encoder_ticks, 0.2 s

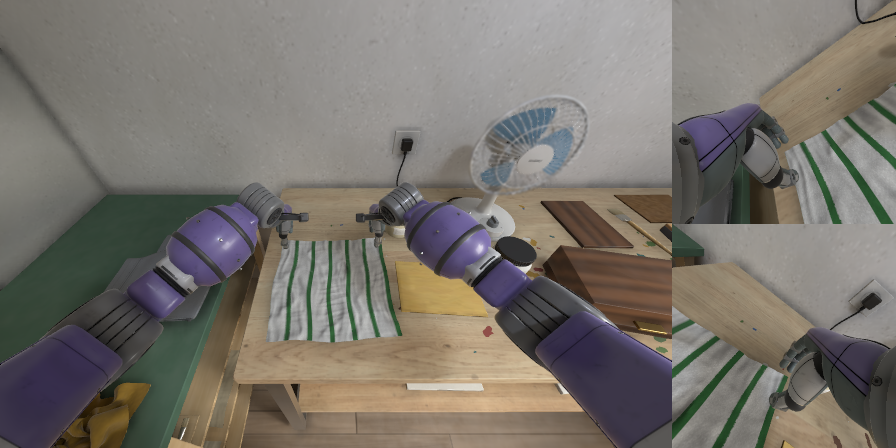R joints 58 20 -50 69 25 -63 36, 604 -111 205, -1 0 -100, 100 5 -1, 42, tips 15 18 124, 21 75 125, 4 76 125, -12 77 122. L joints 54 23 -46 77 22 -68 40, 588 138 216, -1 0 -100, -100 -4 1, 44, tips 15 -17 124, 21 -76 125, 4 -77 126, -12 -77 122. Torso joints 528. Base. Head 0 43. Camera 101 0 721, 73 0 -68, 0 -100 0
2707,2271,1477,2838,2334,1336,2456,42,15,18,124,21,75,125,4,76,125,-12,77,122,2667,2308,1522,2927,2295,1271,2501,44,15,-17,124,21,-76,125,4,-77,126,-12,-77,122,528,0,0,2048,2049,2538

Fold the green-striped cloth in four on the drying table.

2702,2261,1475,2808,2328,1363,2452,44,15,17,125,21,76,126,3,77,125,-12,77,122,2661,2287,1517,2878,2279,1313,2500,44,14,-17,124,21,-76,125,4,-76,125,-12,-77,122,528,0,0,2048,2049,2539
